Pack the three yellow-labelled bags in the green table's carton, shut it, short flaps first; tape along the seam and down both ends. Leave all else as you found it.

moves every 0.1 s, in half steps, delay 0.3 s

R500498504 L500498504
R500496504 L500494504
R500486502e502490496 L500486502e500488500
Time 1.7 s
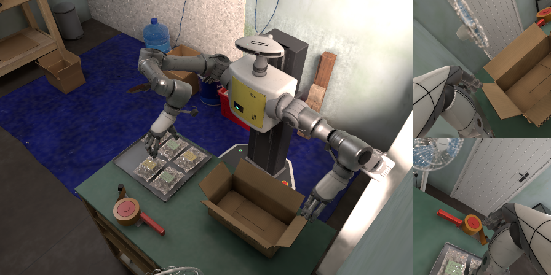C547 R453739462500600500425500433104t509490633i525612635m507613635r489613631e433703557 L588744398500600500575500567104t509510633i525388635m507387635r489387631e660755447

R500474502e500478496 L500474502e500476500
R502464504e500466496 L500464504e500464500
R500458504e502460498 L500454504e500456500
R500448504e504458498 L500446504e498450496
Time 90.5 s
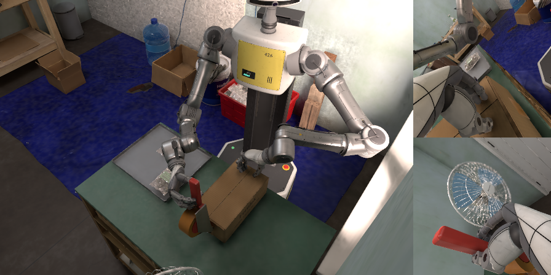C547 R484738402578501437439526425017t515529634i525559634m507565636r490571633e472766534 L539776458484598490575505434035t514475634i525424636m507423635r489423631e649731457

R504498502506500496500t503540483r499486494 Lt499505501
R512496496510498500500t503540483e492484488
R520494492514498506500t503540483e484474482
R520490492514498510500t503540483r499487495e486470480
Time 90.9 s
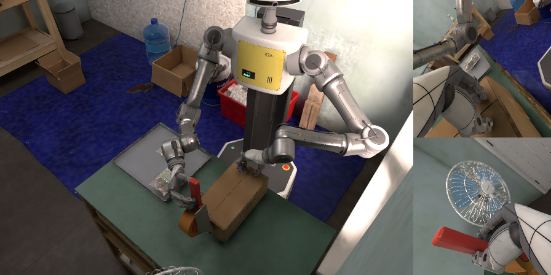C547 R484738402578501437439526425017t515529634i524559634m508565636r490571632e472766534 L539776457485598490575505434035t514475634i525423635m507423635r489423631e649731457

R520488496512498510500t503540484e486474482
R520480506506500506500t503540484e480480492
R516476518498500504500t504540484e476490505
R517472524494498504500t504540484i498487495e484498508
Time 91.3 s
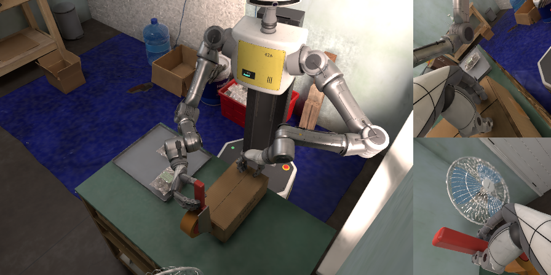C547 R487737399578510438438526426017t515529634i525560634m508566636r490571632e470762532 L539776457485598490575505434035t514475634i525423635m507423635r489423631e649731457

R517476524494500504500t504540483e496504506
R519478524494500506500t504540483i498488495r498487494e502508506
R521482524492498506500t504540483
R521484524492498506500t504540483 Lt499506501
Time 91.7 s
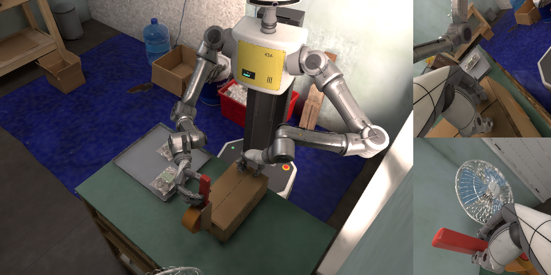C547 R491733402577512438436518425017t515529635i525559635m508565636r490572632e466761533 L539776458485598489575505434035t514475634i525423635m507423635r489423631e649731457

R519486526492500506500t504540483r499488495e496508512
R521486527490500506500t504540483e486506516
R521490527490500506500t504540483r500489496e492510516
R521494527490500506500t504540483m498485493
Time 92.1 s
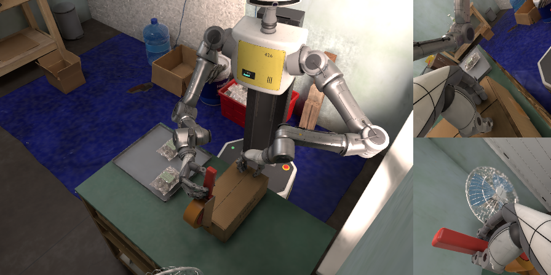C547 R495730407576513437436507424017t515529634i525559635m508565636r489572631e467764536 L539776458485598490575505434035t514475634i525423635m507423635r489423631e649731457

R523494525490498506500t504540483
R521494525490498506500t504540483
R519498526492500506500t504540483
R519498524492500506500t504540483
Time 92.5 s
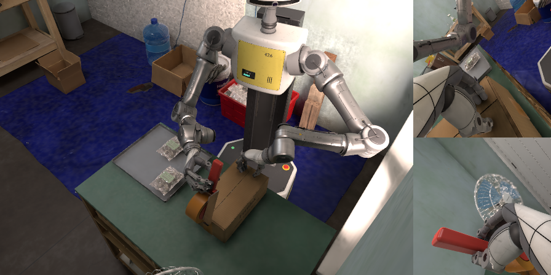C547 R499728412575512435435494424017t515529634i525559635m508565636r489572631e466767540 L539776458485598489575505434035t514475634i525423635m507423635r489423631e649731457

R519498522492498506500t504540483 Li501498501
R519498522492498506500t505540483
R519500524492500506500t505540483
R521500525494500504500t505540483 Lt499506500
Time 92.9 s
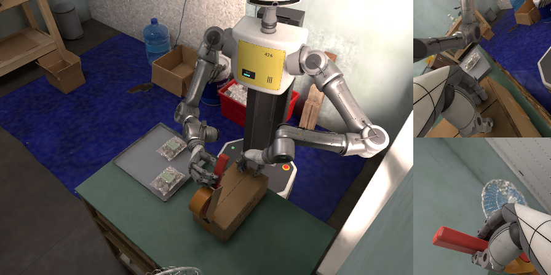C547 R503727417574512434437482425017t515529634i525559635m508565636r489571631e469772544 L539776458484598489575505434035t514475634i525423635m507423635r489423631e649731457

R523500525496500502500t505540483
R525500529498500502500t505540483
R529502535t505540484
R533502541500498500500t505540484 Lt499505501
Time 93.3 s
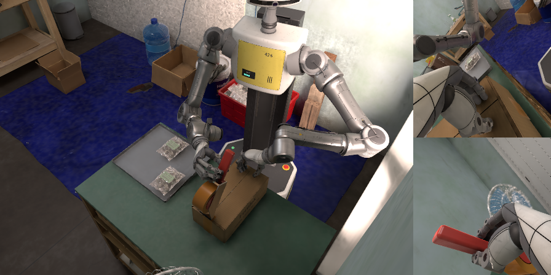C547 R508727422574512434438474426017t515529634i525560635m507565635r489570630e473776547 L539776458484598490575505434036t514475634i525424636m507423635r489423631e649731457

R535500543t505540483e517520522
R533500541t505540483e515516522
R529500535500500500500t505539483e504512518 Li500497500
R517500522t505540483e496504510 Lt499505501
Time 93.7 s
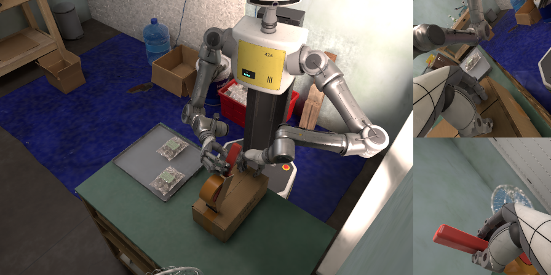C547 R514727429574512434438472426017t515530634i525560635m507565635r489570630e477780550 L539776458484598490575505434036t514476634i525424636m507423635r489423631e649731457

R506500508t505539483
Rt505539483m498485493 Lt499505501
Rt505539483
Rt505539483 Lt500502501i500501500m500502500r500501500
